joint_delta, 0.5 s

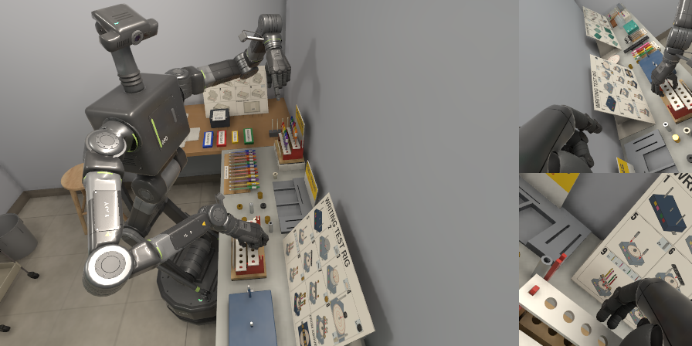R joints 55 57 -89 120 23 -52 62, 403 -176 98, 4 0 -100, 94 35 4, 43, tips 15 18 124, 24 76 126, 6 76 126, -10 40 66, -21 39 59. L joints 81 55 -39 106 106 -94 -7, 397 219 487, -1 -5 -100, -48 88 -4, 71, tips 15 11 123, 15 -105 124, 6 -44 75, -10 -40 66, -21 -39 60. Torso joints 383. Base. Camera 599 -689 928, -21 71 -67, 97 25 -4

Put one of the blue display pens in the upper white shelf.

R580535534576614419477500t500500500i500500500m500500500r500500500l500500500 L457498565521555541424470t500479502i500522502m500500501r500499499l500500500 T502 B500500500
